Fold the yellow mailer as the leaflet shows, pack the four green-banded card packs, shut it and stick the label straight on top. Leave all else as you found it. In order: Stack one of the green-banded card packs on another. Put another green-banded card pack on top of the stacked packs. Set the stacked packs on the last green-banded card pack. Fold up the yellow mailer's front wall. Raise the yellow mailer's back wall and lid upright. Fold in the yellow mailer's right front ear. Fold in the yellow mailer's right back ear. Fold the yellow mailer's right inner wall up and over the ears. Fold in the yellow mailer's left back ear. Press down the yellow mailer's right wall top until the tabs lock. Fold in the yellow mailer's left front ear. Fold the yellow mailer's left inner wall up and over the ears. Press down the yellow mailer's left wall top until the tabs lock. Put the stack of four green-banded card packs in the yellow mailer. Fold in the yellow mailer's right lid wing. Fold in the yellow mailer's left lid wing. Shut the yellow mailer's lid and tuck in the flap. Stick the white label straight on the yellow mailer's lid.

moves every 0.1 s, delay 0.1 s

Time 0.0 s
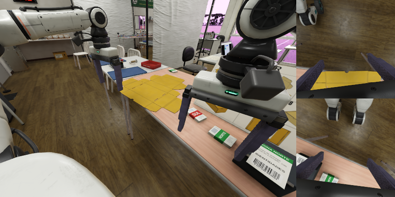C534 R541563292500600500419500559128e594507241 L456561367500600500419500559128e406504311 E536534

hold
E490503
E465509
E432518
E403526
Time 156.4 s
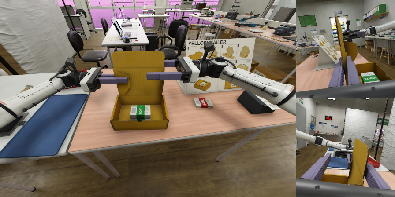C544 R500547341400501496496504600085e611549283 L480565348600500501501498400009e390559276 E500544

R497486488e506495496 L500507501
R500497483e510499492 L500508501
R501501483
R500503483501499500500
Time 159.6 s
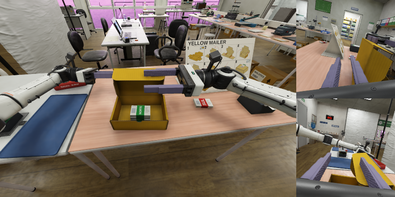C544 R498551325400501496496500600085e619550275 L472568363599505510511464407028e396555283 E500544

L540500499500503498500
L531500500500503499500
L514500500
L502500500500500500500
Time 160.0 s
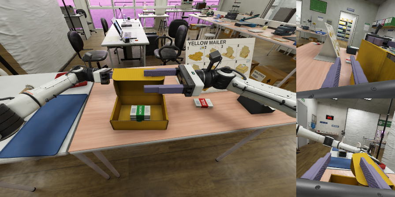C544 R498551325400501496496500600085e619550275 L488568363600503505506464407028e403557287 E500544

hold
R499504501
hold
hold
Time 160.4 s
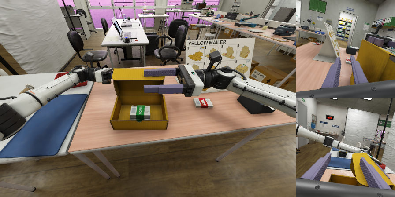C544 R498551326400501497497500600085e619550275 L489568363600503505506464407028e403557287 E500544

L500501501
hold
hold
hold
R500504499499500500500 L502500490499503499500
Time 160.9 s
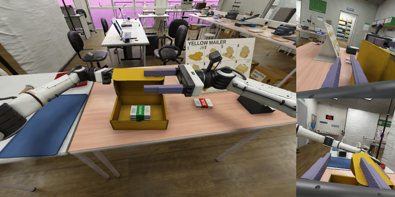C544 R498551326400501497497500600085e619550275 L489568363600503505506464407028e404557287 E500544

R500505495499501500500 L504500481498506499519
R500509485 L503502483496505502500
R500513477 L501504488493503504537
R500517474 L500506490491502505500
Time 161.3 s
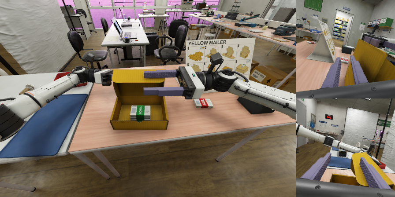C544 R498552322400501498498500600085e621551273 L490569357600504499501461408028e402557286 E500544

R500520474e510506485 L500509490491503505540
R500523475e508507486 L500511490492503505524
R500525477e506510487 L500513490492503505523
R500527480e504513488 L500515489491503504500
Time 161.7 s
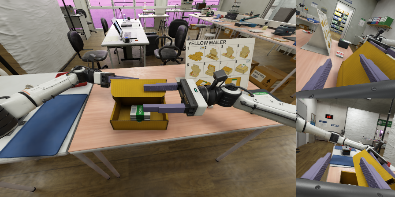C544 R498559311400501498498500600085e625553266 L490572353599511494501449414082e400556286 E500544

R500529483e502513490 L500517488491503504500
R500530486e501513491 L500516486493503504500
R500530488e500513492 L500515485496502503500
R500528491e499512494 L500512487498501501500
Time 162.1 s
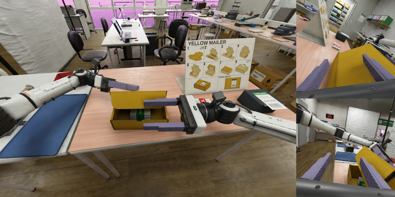C544 R498570303400501498498500600085e626558261 L490579347598516488501439421099e400556285 E500544

R500525494499500500500 L499510490499500500503
R500522496 L500509493500500500500
R500519497 L500509494502500500500
R500513499 L500508495504501500500
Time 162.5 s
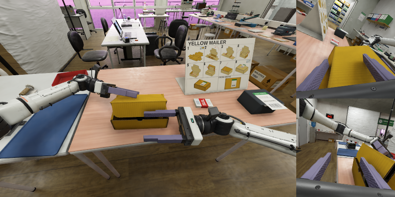C544 R498581299400500498498501600085e626564259 L490584342598517488501437422102e397558282 E500544

R500506501 L500507495507501500500
L501506495507501501500
R500502500 L501508494507501501500
R500502492 L501511494509502502497
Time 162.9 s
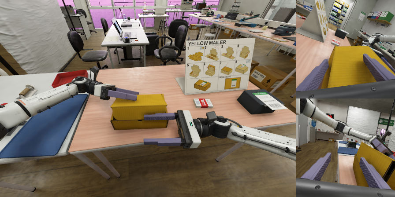C544 R498584299400500498498501600085e625565258 L490585342598517490501445417102e395559281 E500544

R501501485499500500460 L501513495510501502500e496500497
R511496487499499500460 L501516495510501503500
R524492496500500500460 L501519495510501504497
R534489500500500500460 L501522494512501505500
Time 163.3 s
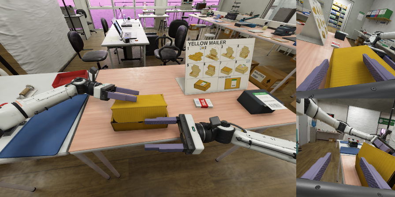C544 R500584294400501498498501600079e628564255 L490583341598515492500453412100e394559280 E500544

R539488500500499500472 L501526494513501505500
R541487501 L501520495513501504500
R541487500 L500506499513500502497
R538488499 L500504499511500501500
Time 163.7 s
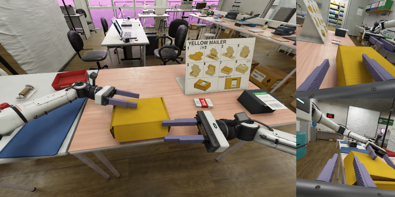C544 R517579294400501498498501600039e635555245 L490589339598519493500466406097e392561277 E500544

R533490500 L500504500508500501500
R520494501 L500495499
R507498501 L500484499
L500474500
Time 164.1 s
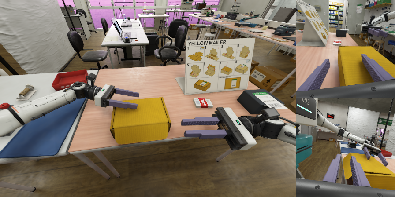C544 R531575294400501498498501600029e638547238 L490588339598520496500476403094e391561276 E500544

L500473501
L500483501
hold
hold
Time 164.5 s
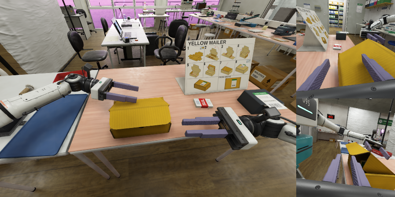C544 R531574294400501498498501600029e638547238 L490578339598521496501477403094e389556276 E500544

hold
R494499493493501500500 L500503498493499500509
R487497487487503499500 L501506496487497499500
R481497485486503498500 L501507495485497499500
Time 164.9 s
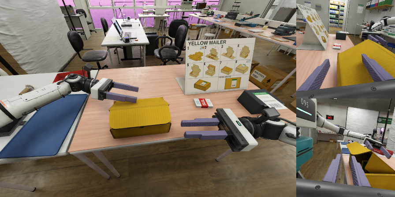C544 R529574292400501499499508600029e638547237 L490579338598520496502470405094e389556276 E500544

R476497487488502498500 L501507495484497499500
R468499492 L501507496484497499500e498498499
R459500496498500500500e492518524 L500507495484497500500
R455501498e489520531 L500507496484497500500
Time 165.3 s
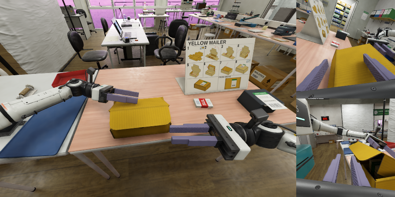C544 R516573287400503501502522598029e638548238 L491582336598518496506448415103e388557275 E500544

R456500498 L500507496485497499500
R464500498 L501505497491498500500
R473500499
R486501500 L500500500
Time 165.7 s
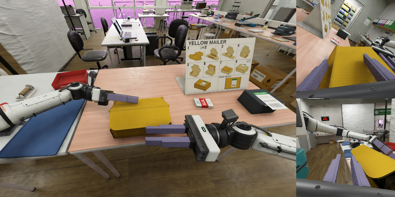C544 R499573286400503501501522597029e632556251 L491584335599516496508434426103e387556274 E500544

R496500500
R500500500
hold
R500501501
R500503504
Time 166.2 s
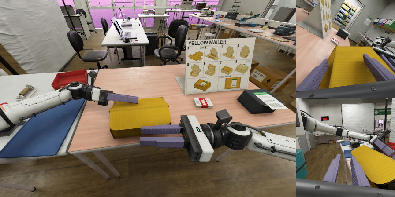C544 R497573287400503501502522598029e631558253 L491584335599517496508434425103e387556274 E500544

R500505507
R500508508
R499510507
R499511508501500500500
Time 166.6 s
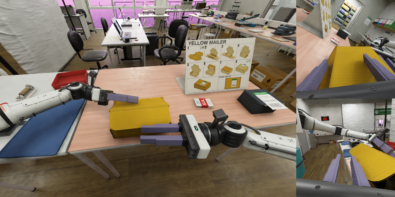C544 R496576289400503501501522597029e630559255 L491584335599517496508434425103e387556274 E500544

R499510507502500500500
R499510508503500500500
R499509509505500500500
R499509509506500501500
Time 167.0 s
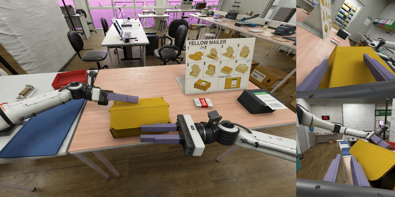C544 R496580292400503500501519598029e628562256 L491584335599517497508434425103e387556274 E500544

R499508510506501501500
R499506511506501500500
R499504511507500500500
R499503511507500501500
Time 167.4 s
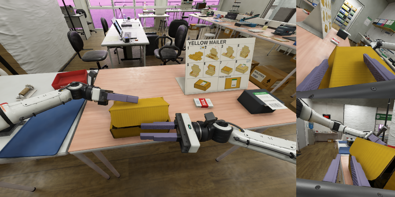C544 R496583296400502501501509600029e626566257 L491584335599516497508434426103e387556274 E500544

R499503510507501501500
R500502507
hold
hold
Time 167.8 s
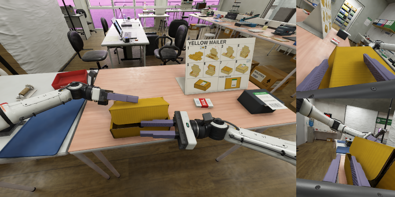C544 R495585299400501501501502600029e624568258 L491584335599516497508434426103e387556274 E500544

hold
R500500502 L500503498504500500500
R500500503 L500504497506500501500
L500506496507500502500
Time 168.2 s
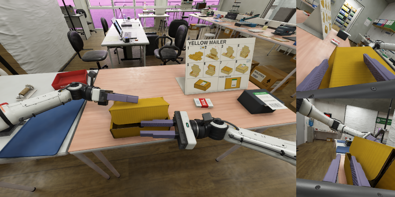C544 R495585299400501501501502600029e624569258 L491584335599516498509436424103e387557274 E500544

R500498502 L500506496508501502497
L501506496509501501500
R500499501 L500505497509501501500
L500506497508500502500
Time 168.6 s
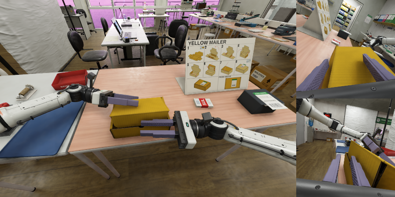C544 R495585300400501501501502600029e624569258 L491585334599517499509444417101e386557272 E500544

R500499500 L500506497507500502500
L500505498505501501500
L500503498503501501500
hold
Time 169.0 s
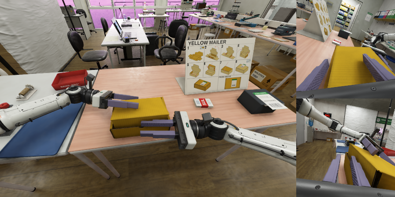C544 R495586300400501501501502600029e624569258 L491586333598518501510451414101e385558271 E500544

hold
R506494493 L500504498503501501500
R514488487 L500505497506501502497
R523482492 L500505497508501502500
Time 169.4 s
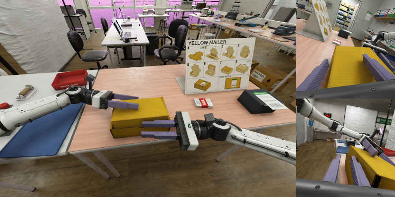C544 R497584298400501501501502600029e625568257 L491587333598518501510453412100e385558271 E500544

R528479499e516476485 L500504498508500501500
R527479503 L500505499508500501500
R522483503 L500504499509500501500
R513491502 L500505499509500501500
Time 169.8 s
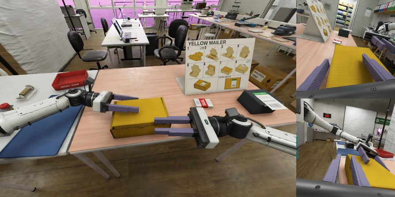C544 R509576297400501502502502600029e632559250 L491589332598520503510464407097e384559269 E500544

L500504499508500501497
R500499500 L500504499508500501500
L500503499507500501500
L500492499505500501500
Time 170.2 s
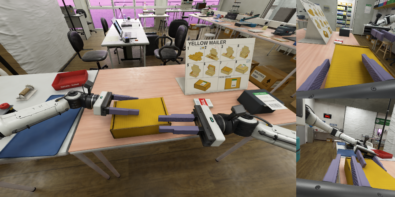C544 R511574298400501501501502600029e633557248 L491590332598520506511476404094e383561268 E500544

L500480499
L500471500
L500473500
L500483501
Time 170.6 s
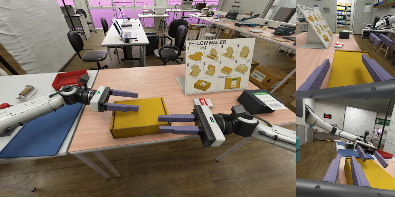C544 R511574298400501501501502600029e633557248 L491582332598521507511479403094e382557267 E500544

hold
hold
hold
R516501502495502502495 L494500500502501506460
R533503504489505505500 L487499501504502512460
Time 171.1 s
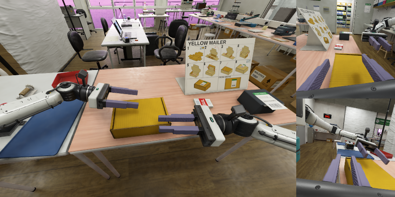C544 R511574298400501501501502600029e633557248 L491579332598521507511479403094e381556267 E500544

R542503503486507506500 L484498501506502514460
R545503504485508506500 L484499501506502514500
R546503504485507506500 L483499501505502514460
R546503504485507507500 L484499501505502514460e497480500
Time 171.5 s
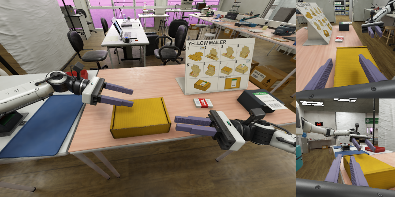C544 R528575299401494512510522597024e638550237 L485578332592539507512489401067e379548267 E500544

R545503505485508507500 L484499502506502513460e497481499
R545504505485508507500 L485499502505501512460
R546504504485507507500 L491500500503501508460
R546503504484507506500 L498500500501501503475
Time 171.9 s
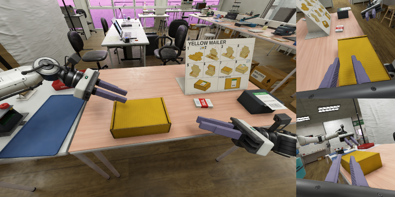C544 R548577301404488525518545588024e640541229 L478578333583556509511499401024e378540266 E500544

R545503505484507506500 L500500500
R545504504485508507500
R545503504485508507500
R545503504485508507500
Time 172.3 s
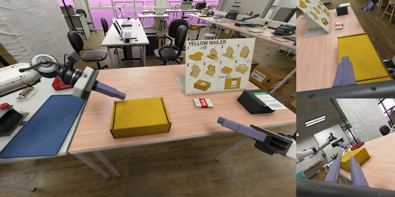C544 R569578303409487539522566572024e640534224 L477578333581558508510500401000e378539266 E500544

R545504505485507506500
R546504505485507506500
R546503505485508507500
R546503504484508507500e499494493
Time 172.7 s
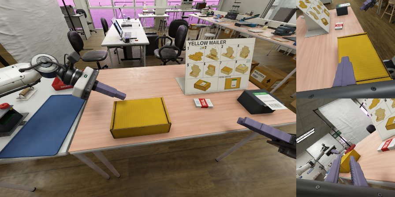C544 R589580305415489552521583552024e640529222 L477578333581558508510500401000e378539266 E500544

R545503504484508506500
R545503505485508506500
R546504505485508506500
R546504505485508507500
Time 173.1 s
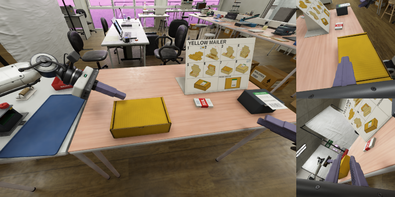C544 R609580307423495564518594528024e640526220 L477577333581558508510500401000e378539267 E500544

R546503505485508507500
R545503505485508506500
R545503504484508506500
R545504505485508506500
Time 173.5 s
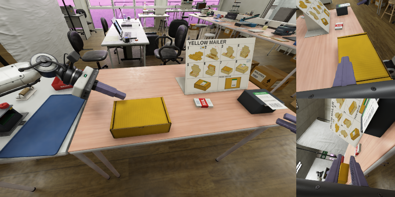C544 R630582309431504572510599503024e640527221 L477577333581558508510500401000e378539266 E500544

R542506511487507506500
R537510517489506505500
R525512523493504503500
R513512525
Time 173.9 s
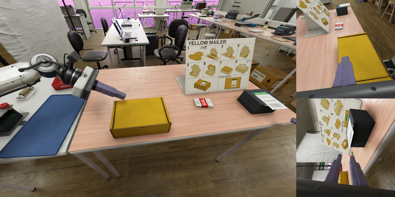C544 R648585314438514577500598482024e640533224 L477577333581558508510500401000e378539267 E500544

R505508517
hold
hold
hold
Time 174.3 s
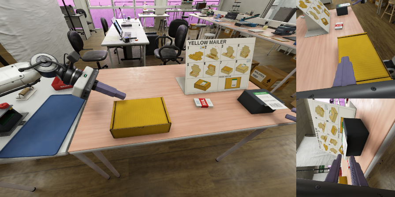C544 R652588320439515577499598480024e640542229 L477577333581558508510500401000e378539266 E500544

hold
hold
L501500499
hold
hold
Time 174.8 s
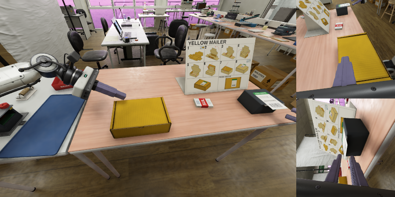C544 R652588320439515578499598480024e640542229 L477577333581558508510500400000e378539266 E500544

hold
R497500506
R494500511
R494500514
R496499515
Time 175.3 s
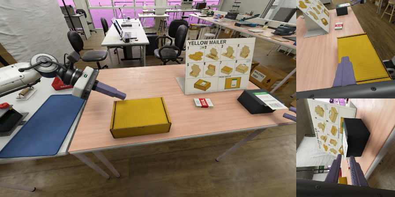C544 R651588323439515578499598480024e640543229 L477577333581558508510500400000e378539266 E500544

R498500516
R499500514500500500488
R499499509
R500497503
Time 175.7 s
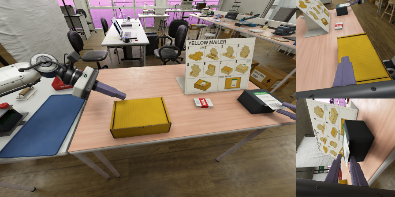C544 R649588329439515577499598480024e639546233 L477577333581558508510500401000e378539266 E500544

hold
hold
hold
R500500500500500500488
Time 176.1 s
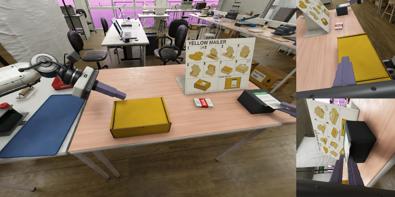C544 R649587330439515577499598480012e639546233 L477577333581558508510500401000e378539266 E500544

hold
hold
hold
hold
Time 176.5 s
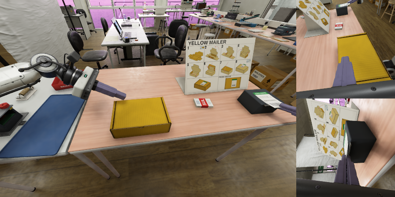C544 R649587330439516577500598480000e639546233 L477577333581558508510500401000e378539267 E500544

hold
R500490502
R500479503
R500469507
